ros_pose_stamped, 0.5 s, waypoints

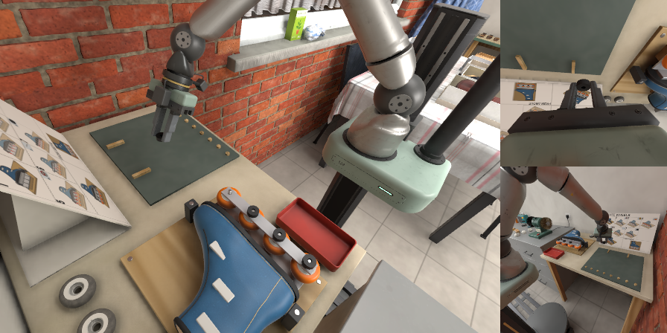R 521 -365 132, 46 9 -88, -21 98 -1, 26. Base. Camera 761 102 526, -59 -43 -69, -69 71 14
pose: {position: {x: 0.5209, y: -0.3651, z: 0.1320}, orientation: {x: -0.105, y: 0.964, z: 0.022, w: 0.243}}
gripper: {position: 0.0255}
base: {forward: 0.0000, left: 0.0000, turn_left: 0.000}

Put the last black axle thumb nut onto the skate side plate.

pose: {position: {x: 0.4955, y: -0.2100, z: 0.1336}, orientation: {x: -0.383, y: 0.892, z: 0.094, w: 0.223}}
gripper: {position: 0.0002}
base: {forward: 0.0000, left: 0.0002, turn_left: 0.000}
